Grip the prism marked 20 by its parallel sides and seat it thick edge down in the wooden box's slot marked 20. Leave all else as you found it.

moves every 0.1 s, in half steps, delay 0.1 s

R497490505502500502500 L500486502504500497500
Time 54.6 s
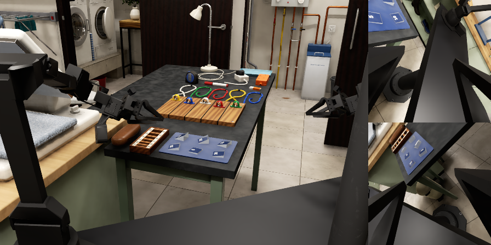C523 R598596493424554536560536572066 L485588462588547510532457416066

R491488506510494498500
R480488511521486490500
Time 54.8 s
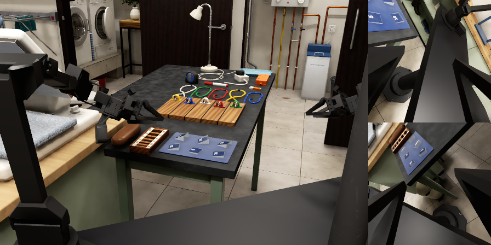C523 R598596493424554536559535572066 L485588461588547510532457416066

R464488516539470477500 L501486504
R449490521555454465500
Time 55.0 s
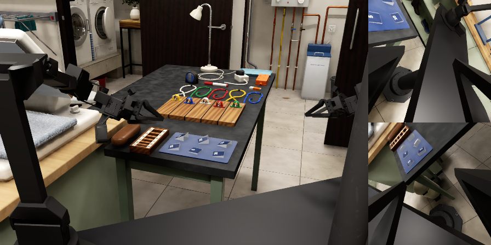C523 R597596494425556536557527578066 L485588461588547510532457416066

R439494522566442457500
R433496523569436454500
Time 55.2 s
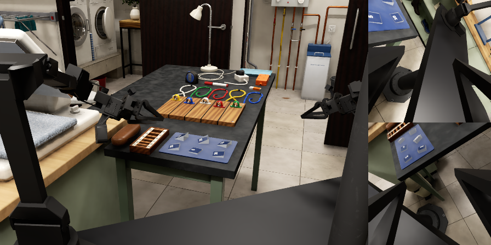C523 R593597495427559534546506589066 L485588461588547510532457416066

R431498526571432454500
R429500526571428454500
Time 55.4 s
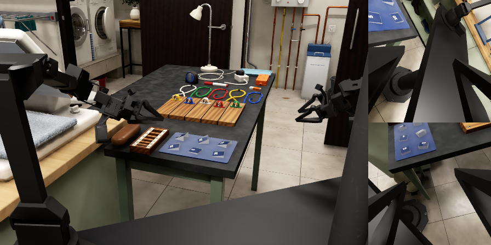C523 R588598497429563532527483595066 L485588461588547510532457416066

R431502526569426454500
R435502525568426456500
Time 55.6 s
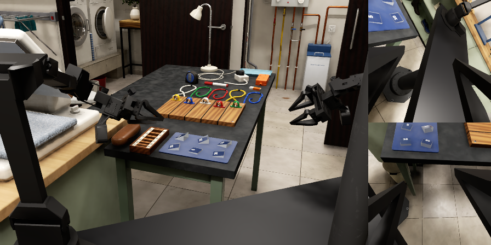C523 R583600498432567530503462593066 L485588461588547510532457416066

R435502525568424456500
R433502525566424457500
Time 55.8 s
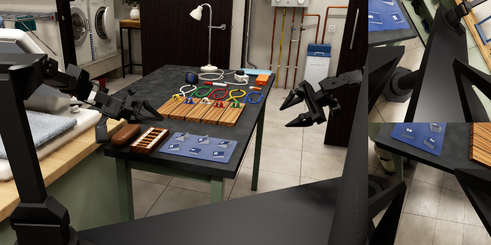C523 R579601500435571528478447582066 L485588461588547510532457416066

R429502526566422457500
R427502524564420459500
